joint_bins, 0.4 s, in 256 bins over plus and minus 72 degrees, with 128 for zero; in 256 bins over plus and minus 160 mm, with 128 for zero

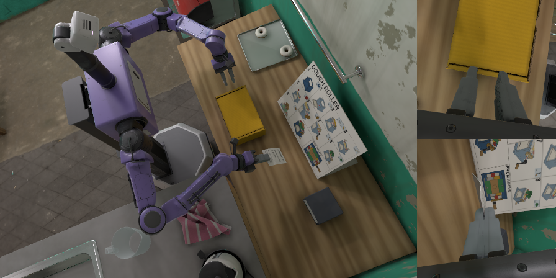R joints 92 99 65 126 13 38 -35, 516 -414 159, 83 -3 -56, 56 3 83, 0. L joints 61 28 116 98 51 94 -55, 495 -12 162, 1 -47 -88, -100 -2 0, 26. Torso joints 801. Base. Camera 405 -706 1410, -7 35 -94, 93 -31 -18

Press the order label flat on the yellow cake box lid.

123 107 110 144 58 172 167 0 128 128 128 128 128 128 128 70 128 128 128 128
